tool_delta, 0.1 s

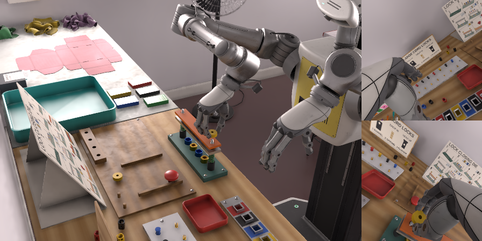R 99 722 1100, 0 100 -1, -90 -1 -43, 24, tips 15 28 134, 26 67 135, 7 69 135, -11 46 60. L 249 586 794, 0 100 0, 90 0 44, 104, tips 9 10 133, 25 -112 135, 7 -113 135, -11 -113 131. Base. Camera 882, 0 53 85, 100 0 0

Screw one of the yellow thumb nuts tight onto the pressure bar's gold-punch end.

R500499505501500500485t501510498i499494499m499497499r500500500 L500500500500500500500 B500500500
